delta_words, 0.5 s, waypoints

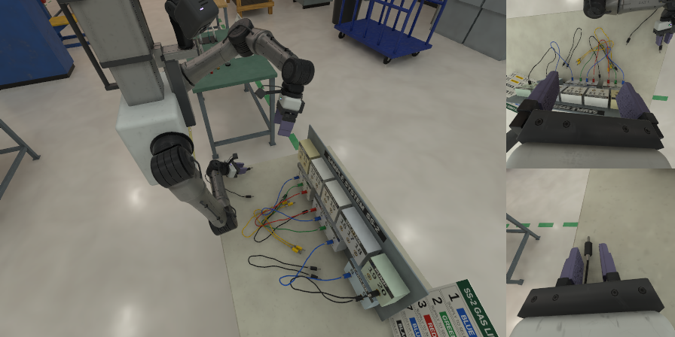R -121 992 894, 78 47 41, 47 0 -88, 29. L 63 509 640, -27 92 -29, -8 28 96, 94. Base. Camera 1033, -5 74 67, 100 6 0

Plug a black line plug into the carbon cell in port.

R right 17 down 19 away 18 cw 6 L right 0 B500500500
